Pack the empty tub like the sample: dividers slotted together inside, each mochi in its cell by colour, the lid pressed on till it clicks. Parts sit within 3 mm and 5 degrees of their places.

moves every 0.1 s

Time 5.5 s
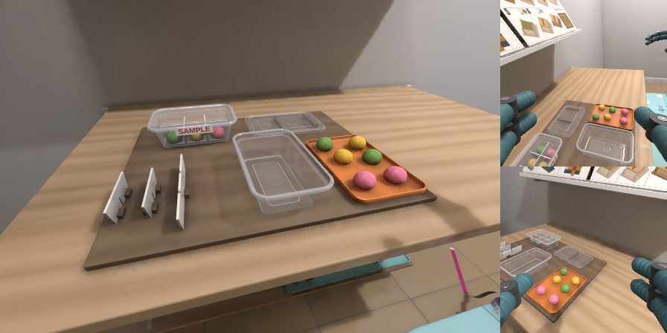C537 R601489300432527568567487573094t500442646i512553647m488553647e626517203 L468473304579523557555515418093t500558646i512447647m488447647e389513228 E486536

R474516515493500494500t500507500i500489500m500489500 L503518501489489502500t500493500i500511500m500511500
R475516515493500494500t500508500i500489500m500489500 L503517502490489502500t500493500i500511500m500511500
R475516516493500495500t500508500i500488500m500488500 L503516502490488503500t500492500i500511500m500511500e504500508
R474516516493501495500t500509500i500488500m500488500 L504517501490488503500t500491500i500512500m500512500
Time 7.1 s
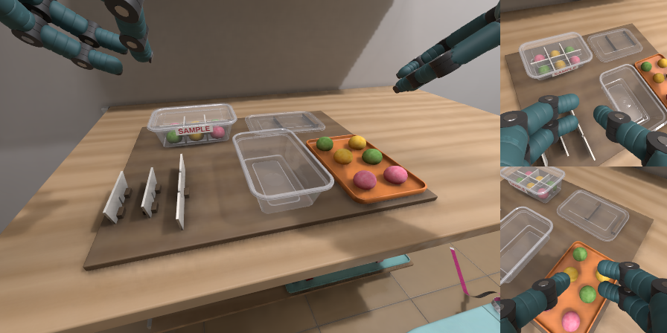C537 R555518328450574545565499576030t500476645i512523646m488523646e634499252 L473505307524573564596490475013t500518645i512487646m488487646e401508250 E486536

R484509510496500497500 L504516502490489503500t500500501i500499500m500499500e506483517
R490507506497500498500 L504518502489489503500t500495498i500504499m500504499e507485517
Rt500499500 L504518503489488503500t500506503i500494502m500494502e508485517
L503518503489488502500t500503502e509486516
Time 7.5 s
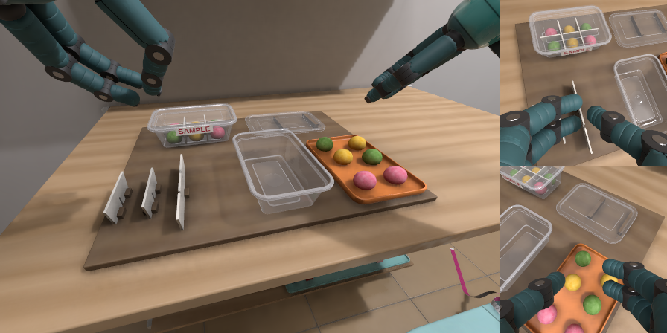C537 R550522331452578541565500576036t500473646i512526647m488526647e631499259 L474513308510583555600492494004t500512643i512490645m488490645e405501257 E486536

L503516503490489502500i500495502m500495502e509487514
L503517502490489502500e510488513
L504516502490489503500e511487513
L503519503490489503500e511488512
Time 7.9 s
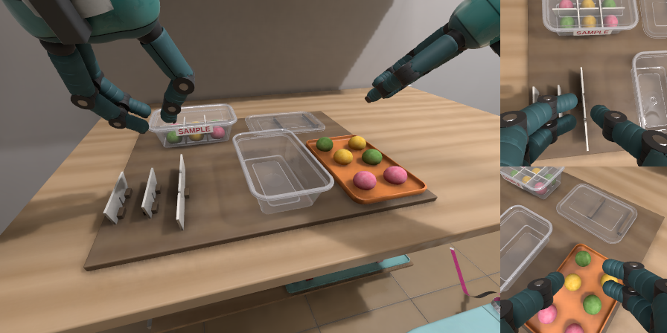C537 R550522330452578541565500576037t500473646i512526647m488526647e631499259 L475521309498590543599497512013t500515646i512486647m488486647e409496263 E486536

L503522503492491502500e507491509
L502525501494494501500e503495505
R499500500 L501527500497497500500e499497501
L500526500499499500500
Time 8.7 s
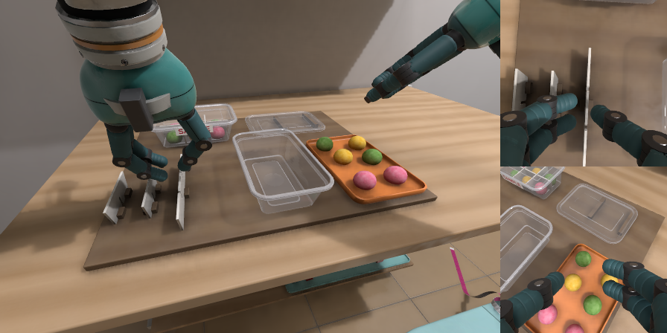C537 R550522331452578541565500576037t500473646i512526647m488526647e631499259 L476538310492594533597501523013t500516646i512486647m488486647e411495265 E486536

hold
hold
L501503501
L502507502
L502511502
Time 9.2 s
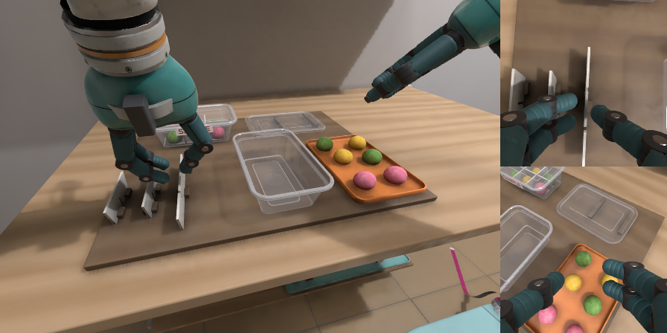C537 R550522331452578541565500576037t500473646i512526647m488526647e631499259 L476539310492594533597500523013t500516646i512486647m488486647e411496265 E486536

L502513502500500499500
L502512501
L501511500
L500507500
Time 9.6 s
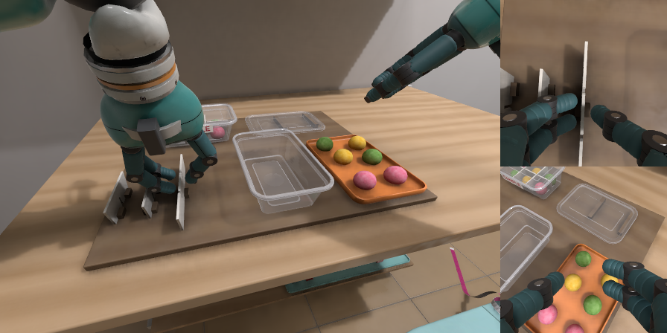C537 R550522331452578541565500576037t500473646i512526647m488526647e631499259 L477545311493594533597500523013t500516646i512486647m488486647e411498264 E486536

L500504500
hold
hold
Lt500495500i500504500m500504500
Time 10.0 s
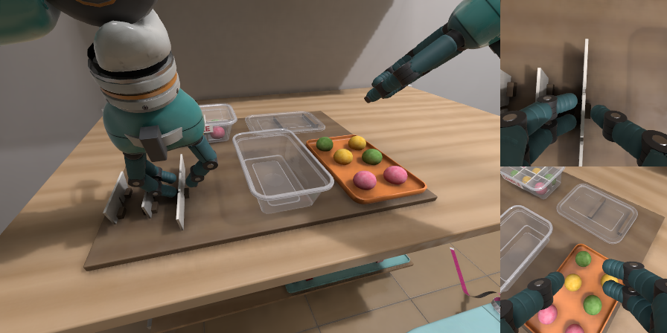C537 R550522331452578541565500576037t500473646i512526647m488526647e631499259 L477546311493594533597500522013t500515646i512486647m488486647e411499263 E486536

Li500505500m500505500
Lt500495500i500505500m500505500
Lt500495500i500505500m500505500
Lt500495500i500505500m500505500
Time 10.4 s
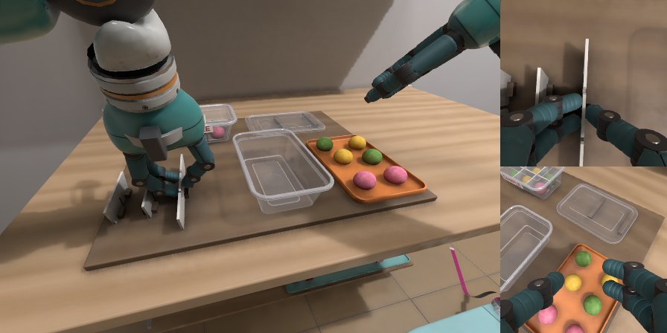C537 R550522331452578541565500576037t500473646i512526647m488526647e631499259 L477546311493594533597500522001t500509646i512491647m488491647e411499263 E486536

Lt500495500i500505500m500505500
Lt500497499i500502499m500502499
Lt500494496i500504497m500504497
Lt500491495i500506496m500506496
hold
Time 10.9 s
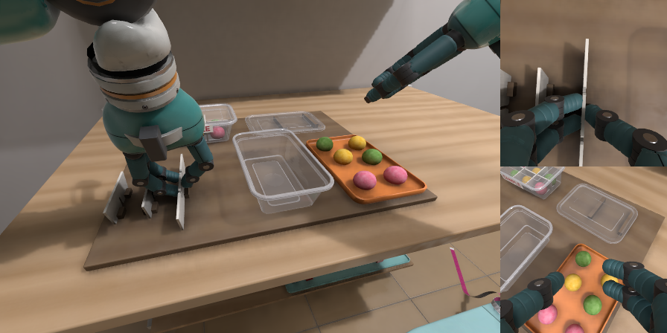C537 R550522331452578541565500576037t500473646i512526647m488526647e631499259 L477546311493594533597500522000t500508645i512492646m488492646e411499263 E486536

Li500507497m500507497
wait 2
L500494500
L500486500
L500475501
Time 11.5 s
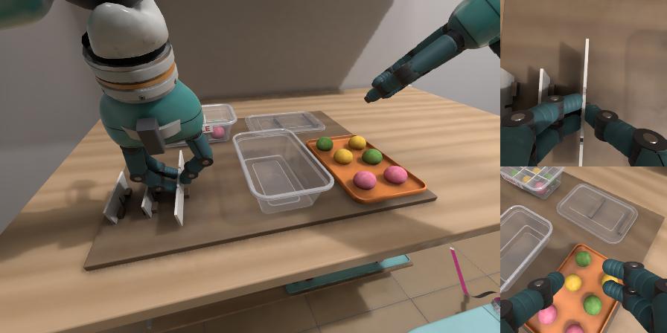C537 R550522331452578541565500576037t500473646i512526647m488526647e631499259 L477543311493594533597499522000t500508645i512492646m488492646e411497264 E486536

L501467501
L509468503e507475515
L520475506e516474518
L533485509500499500500
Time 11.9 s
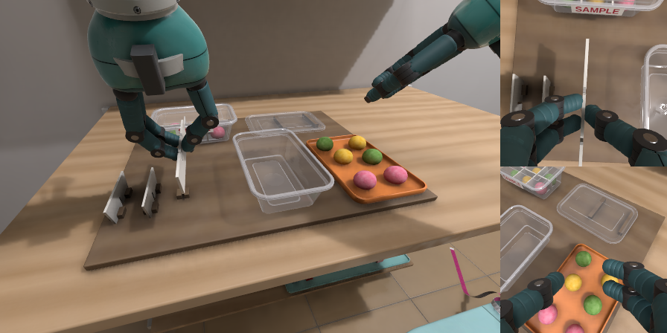C537 R550522331452578541565500576037t500473646i512526647m488526647e631499259 L481530312493594533597499523000t500508645i512492646m488492646e415488270 E486536

L543494512
L546500512
L545500512
L542503511500499500500
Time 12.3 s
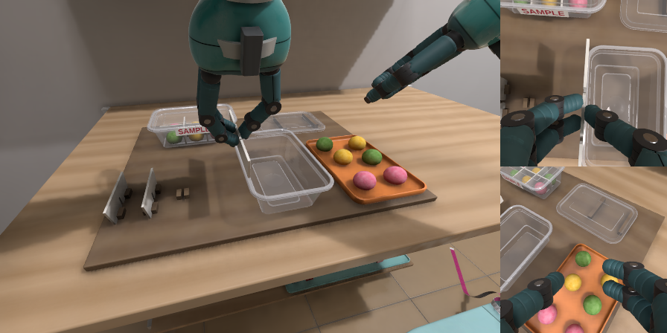C537 R550522331452578541565500576037t500473646i512526647m488526647e631499259 L500529317492594533597500523000t500508645i512492646m488492646e433485277 E486536

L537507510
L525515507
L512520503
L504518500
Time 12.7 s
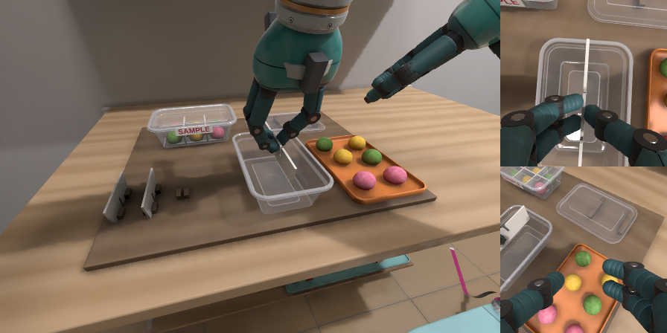C537 R550522331452578541565500576037t500473646i512526647m488526647e631499259 L512535320492594533597500524000t500508645i512492646m488492646e445486278 E486536

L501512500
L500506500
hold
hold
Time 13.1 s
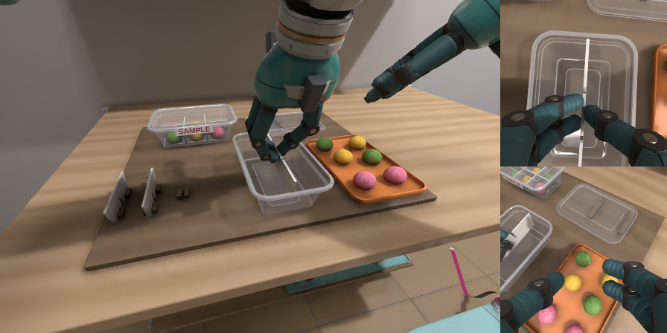C537 R550522331452578541565500576037t500473646i512526647m488526647e631499259 L512538320492594533597500524000t500508645i512492646m488492646e445488277 E486536

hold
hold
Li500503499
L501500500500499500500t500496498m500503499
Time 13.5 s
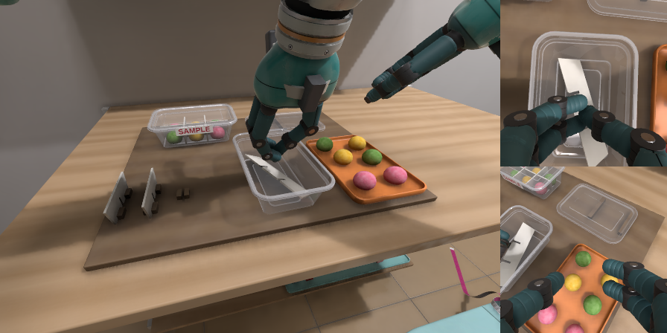C537 R550522331452578541565500576037t500473646i512526647m488526647e631499259 L512538320492594533597500524000t500504644i512495645m488495645e445488277 E486536

L501500499498495499500t500503499i500497500m500497500
L502500497496491497500t500513501i500488501m500488501
L502500496495488495500t500519502i500482502m500482502
L502500496495485495500t500517502e505508497
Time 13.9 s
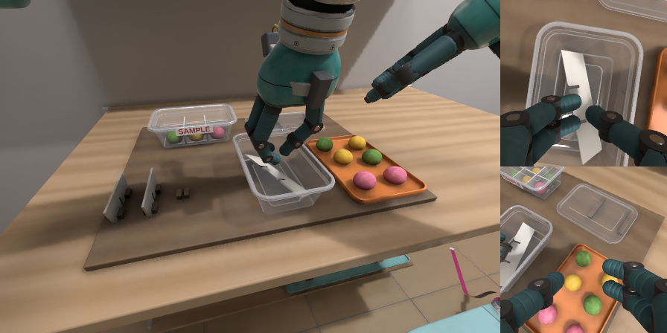C537 R550522331452578541565500576037t500473646i512526647m488526647e631499259 L513538319493596528593497536010t500514644i512487646m488487646e447489277 E486536

L503500495494484495500i500490501m500490501e506509497
L503500495494484495500
L502500495494484495500
L503499495494484495500
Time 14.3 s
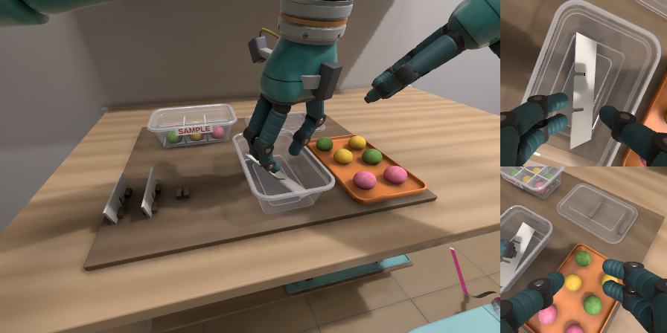C537 R550522331452578541565500576037t500473646i512526647m488526647e631499259 L514538317494598519583494555030t500524645i512477647m488477647e449492276 E486536

L503500495494484495500
L502501496495486495500
L502503497496488496500
L501506497496491497500
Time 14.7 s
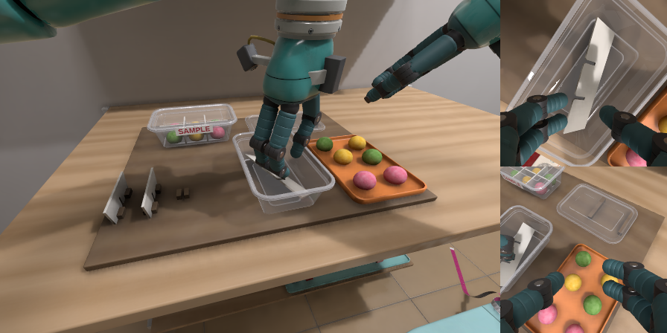C537 R550522331452578541565500576037t500473646i512526647m488526647e631499259 L515539314499600509566494575030t500524645i512477647m488477647e450494275 E486536

L501508498498495498500
L501509499
L500508500
L500505500500500500500
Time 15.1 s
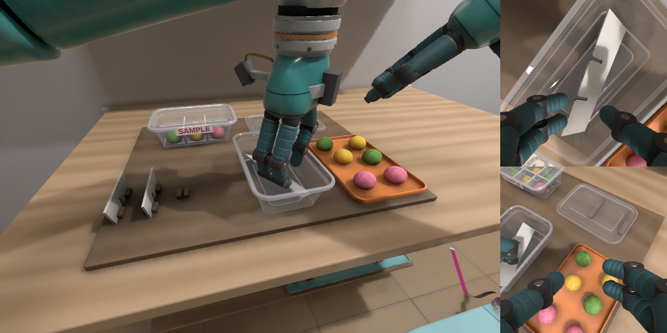C537 R550522331452578541565500576037t500473646i512526647m488526647e631499259 L515542314501600507563494578030t500524645i512477647m488477647e450497274 E486536

L500502500
L500501500
hold
hold
L499502501
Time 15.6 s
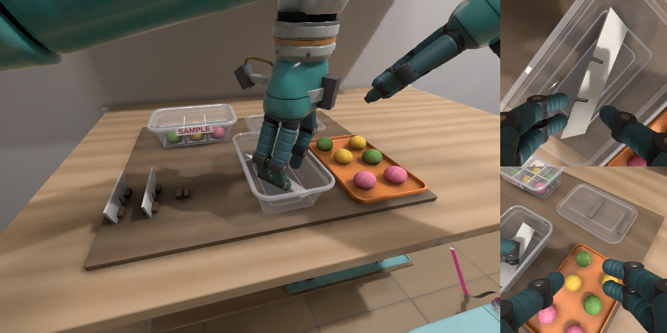C537 R550522331452578541565500576037t500473646i512526647m488526647e631499259 L515543314501600507563494578030t500524645i512477647m488477647e450497274 E486536

L499504501
L499505500
L499506500
L499506500
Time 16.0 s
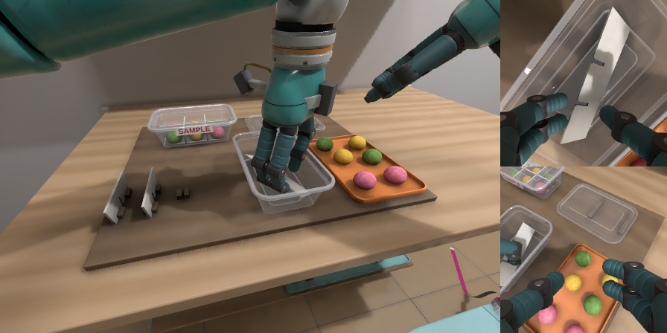C537 R550522331452578541565500576037t500473646i512526647m488526647e631499259 L515545314501600507563494578030t500524645i512477647m488477647e449498273 E486536

L499506500
L500505500
L500504500
hold
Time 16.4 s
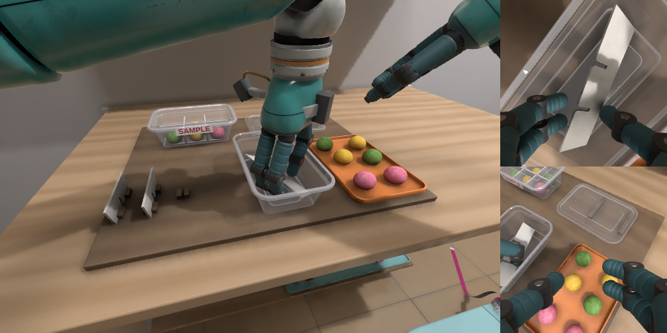C537 R550522331452578541565500576037t500473646i512526647m488526647e631499259 L515547314501600507563494578030t500524645i512477647m488477647e449499273 E486536

hold
hold
L501499500t500498500i500502500m500502500
L502499500t500495499i500505499m500505499
L503498500500501500500t500499500i500501500m500501500
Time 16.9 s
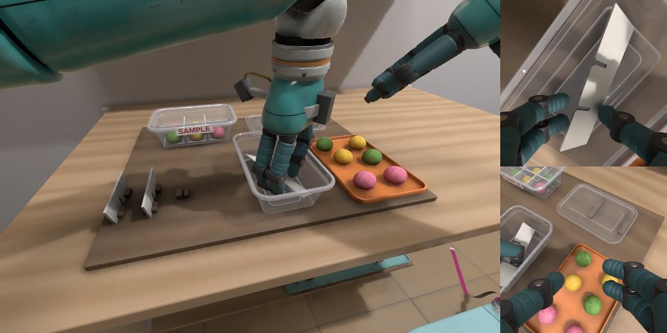C537 R550522331452578541565500576037t500473646i512526647m488526647e631499259 L515547314501600507563494578025t500522645i512479647m488479646e450499273 E486536

L503497500501502499500t500496499i500504499m500504499
L502496500502503498500t500498500i500502500m500502500
L501496500502503498500
L501496500502504498500t500499501i500502501m500502501
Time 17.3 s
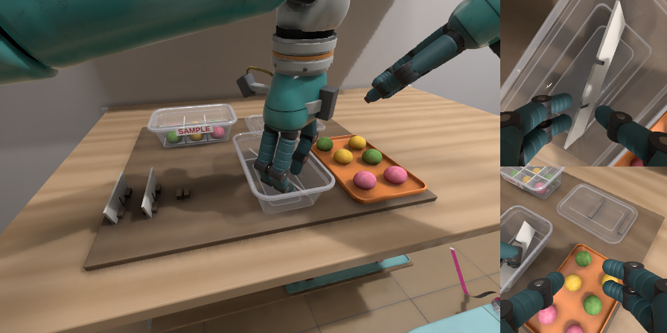C537 R550522331452578541565500576037t500473646i512526647m488526647e631499259 L516546314504599509566490574021t500519645i512481646m488481646e449498273 E486536

L502497500503505497500t500499500i500501500m500501500
L502498501504505497500t500496499i500504499m500504499
L503498500504506497500t500496500i500505500m500505500
L502498500503506497500
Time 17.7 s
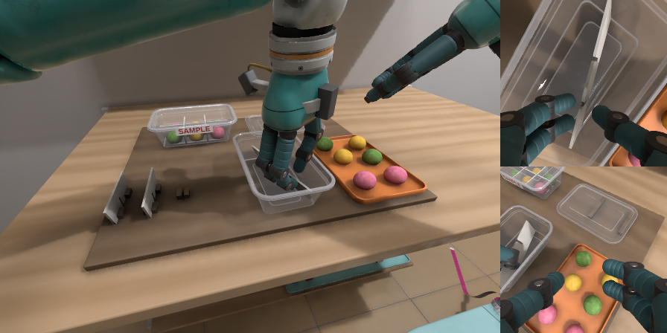C537 R550522331452578541565500576037t500473646i512526647m488526647e631499259 L518544314509599514572484568014t500516645i512485646m488485646e446499273 E486536

L501499501502505497500t500497501i500504501m500504501e495505497
L501499501502505497500t500501500i500501500m500501500
L502499500502506498500t500497499i500503499m500503499
L501500500502506498500t500497500i500504500m500504500
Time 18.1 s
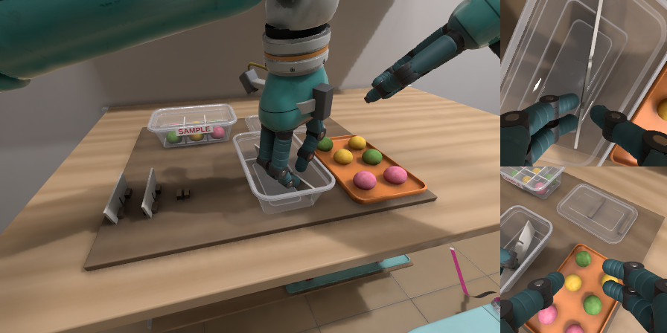C537 R550522331452578541565500576037t500473646i512526647m488526647e631499259 L518544315514598516577479561010t500514645i512488646m488488646e444500272 E486536

L501500500501505498500i500505500m500505500
Lt500497501i500505500m500505500
L500500500500501500500t500496501i500506500m500505500
Lt500495500m500505500
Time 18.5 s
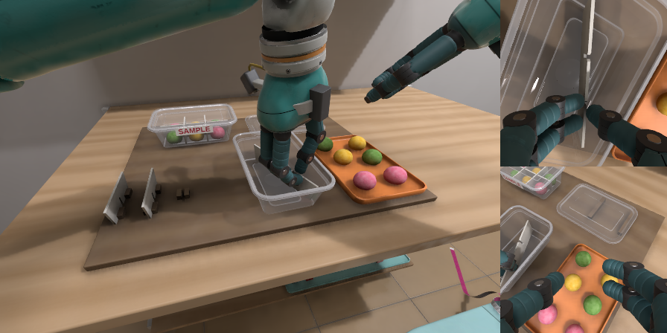C537 R550522331452578541565500576037t500473646i512526647m488526647e631499259 L518544314516597516579478558001t500511646i512493647m488493647e443501272 E486536

Lt500499499i500501499m500501499
Lt500498499i500501499m500501499
Lt500499499i500500499m500500499
Lt500501500i500499500m500499500
Lt500502500i500498500m500498500
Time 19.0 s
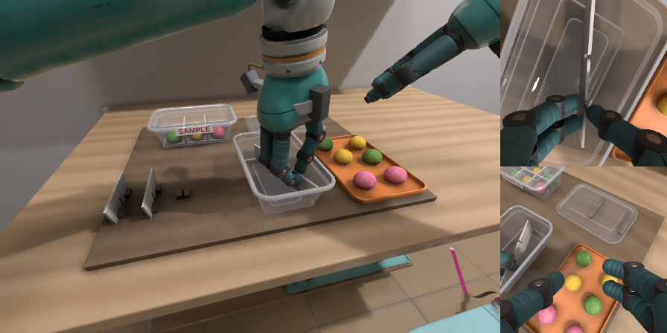C537 R550522330452578541565500576037t500473646i512526647m488526647e631499259 L518544314516597516579478558002t500511646i512492647m488492647e443501272 E486536

Lt500504500i500496500m500496500
hold
Lt500501500i500497500m500497500
Lt500499500
hold
L500501500
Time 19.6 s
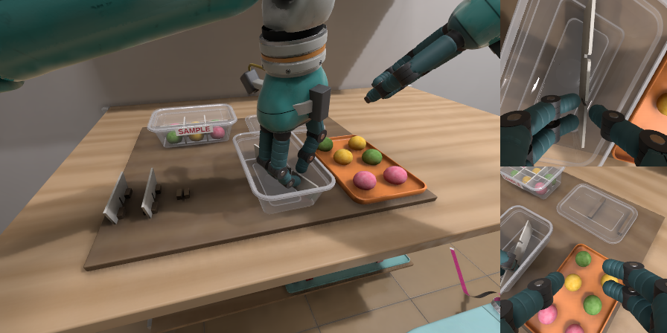C537 R550522331452578541565500576037t500473646i512526647m488526647e631499259 L518544314516597516579478558008t500514646i512489647m488488647e443501272 E486536

L500502500499500501500
L500503500
L500503500499500501500
hold
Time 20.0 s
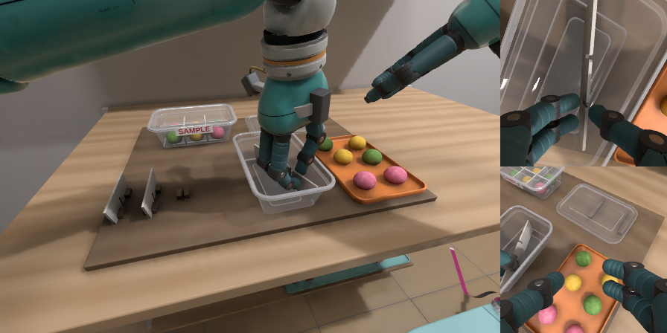C537 R550522331452578541565500576037t500473646i512526647m488526647e631499259 L518545314514598515579480558008t500513646i512488647m488488647e443501272 E486536

L500500500500500501500
L500500500t500495500i500505500m500504500
Lt500494500m500505500
Lt500494500i500505500m500505500
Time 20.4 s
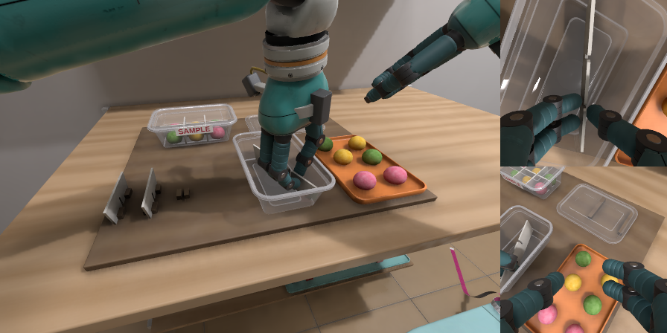C537 R550522331452578541565500576037t500473646i512526647m488526647e631499259 L518545314514598515579480558002t500510646i512491647m488490647e444500272 E486536

Lt500497500i500505500m500506500
Lt500496498i500503499m500502499
Lt500493496i500505497m500504497
Lt500490494i500506496m500506496
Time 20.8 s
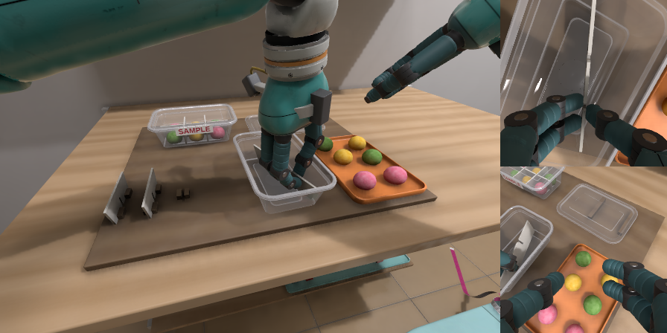C537 R550522331452578541565500576037t500473646i512526647m488526647e631499259 L518545314514598515579480558000t500509646i512493647m488492647e444500272 E486536

Lt500491496
Li500507497m500507497
hold
hold
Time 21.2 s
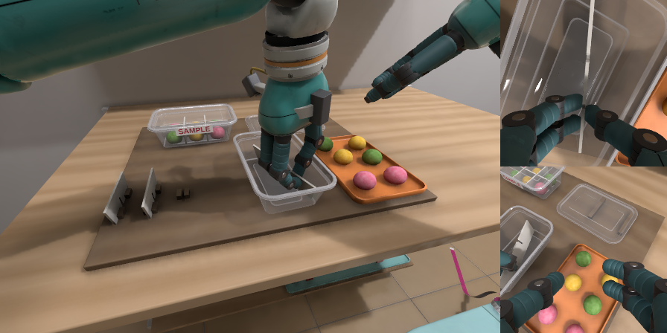C537 R550522331452578541565500576037t500473646i512526647m488526647e631499259 L518546314514598515579480558000t500508645i512492646m488492646e444500272 E486536

L500497500
L499495499
L498494499500502501500
L498494499499504502500
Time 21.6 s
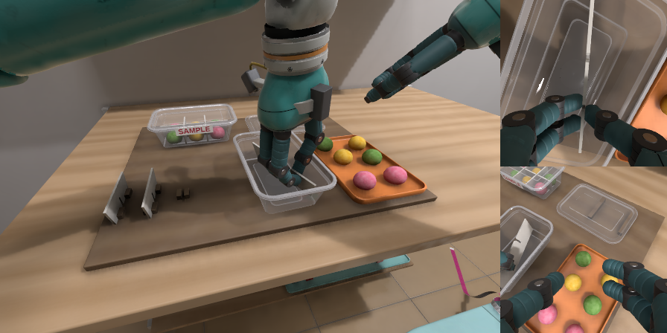C537 R550522330452578541565500576037t500473646i512526647m488526647e631499259 L518544314513598515580481557000t500508645i512492646m488492646e443499272 E486536

L498495499498506503500
L498496499498508505500
L497497499498509506500
L497498499497510506500
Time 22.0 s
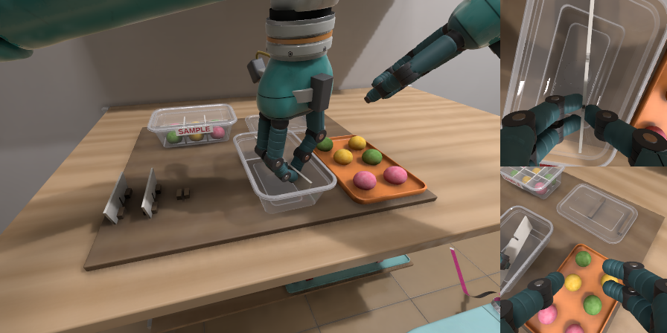C537 R550522331452578541565500576037t500473646i512526647m488526647e631499259 L516542314508599511587488549000t500508645i512492646m488492646e445496274 E486536

L497499499497510506500
L497499499497510506500
L497498499498510506500
L497498499498509506500
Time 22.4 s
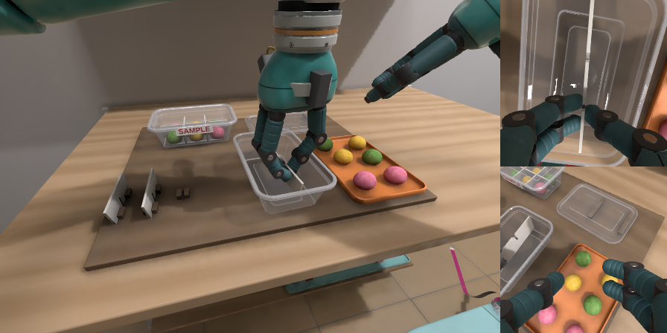C537 R550522331452578541565500576037t500473646i512526647m488526647e631499259 L515541313499600506594499535000t500508645i512492646m488492646e448492276 E486536

L498499499498506504500
L499500499499504502500
L500500500500502501500
hold
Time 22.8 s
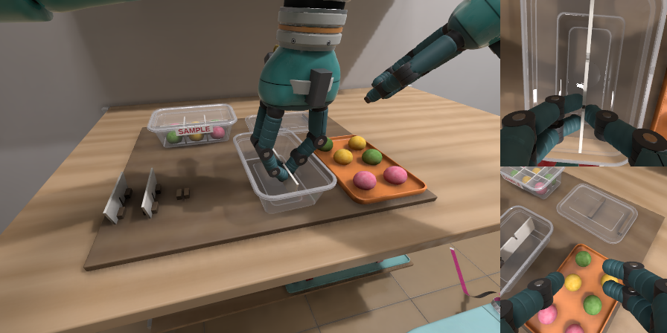C537 R550522331452578541565500576037t500473646i512526647m488526647e631499259 L514541313495600504596503528000t500508645i512492646m488492646e450490276 E486536

hold
hold
L500502500500500501500
L500505499
L501509499500500501500
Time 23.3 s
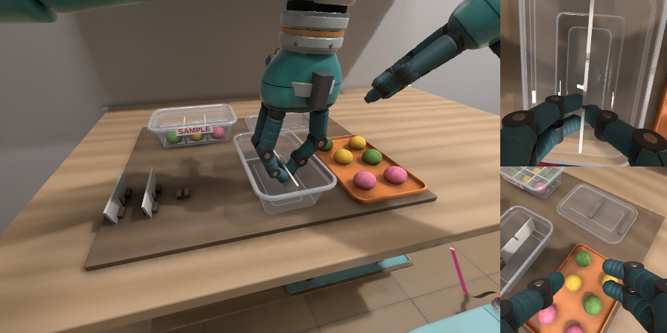C537 R550522331452578541565500576037t500473646i512526647m488526647e631499259 L514542313494600504596504528000t500508645i512492646m488492646e451490276 E486536

L500511500
L500508500
L500505500t500494497i500506498m500505498
Lt500498499i500502499m500502499
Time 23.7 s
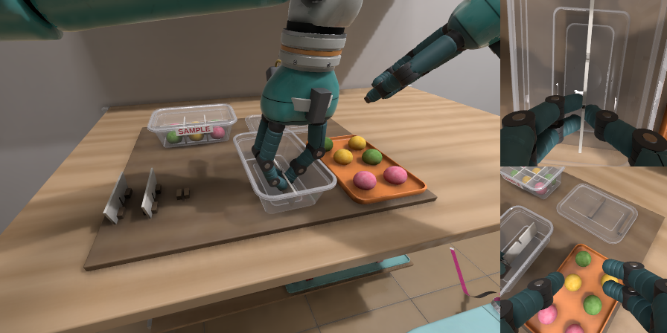C537 R550522331452578541565500576037t500473646i512526647m488526647e631499259 L514546313494600504596505529000t500508645i512492647m488492646e451492276 E486536

Lt500501500i500499500m500499500
Lt500502500i500498500m500498500
Lt500503500i500497500m500497500
Lt500504500i500496500m500496500
Lt500505500i500495500m500496500
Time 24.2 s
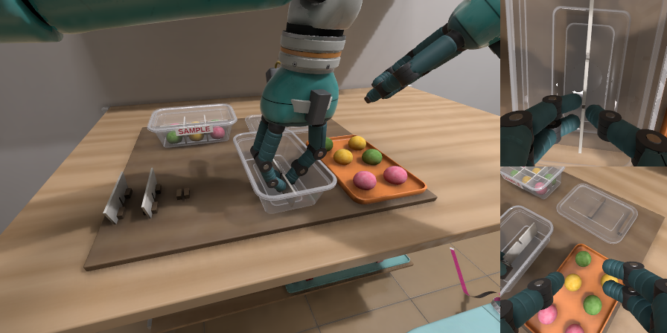C537 R550522331452578541565500576037t500473646i512526647m488526647e631499259 L514546313494600504596505528005t500511646i512489647m488489646e451492276 E486536

hold
Li500498500
hold
hold
hold
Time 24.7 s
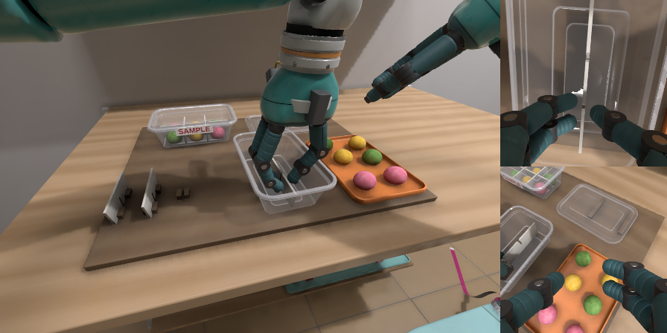C537 R550522331452578541565500576037t500473646i512526647m488526647e631499259 L514546313494600504596505529012t500515646i512486647m488486646e451492276 E486536

L500489500
L499477500
L494471499501500500500e491482506
L485472497503501501500e480474508
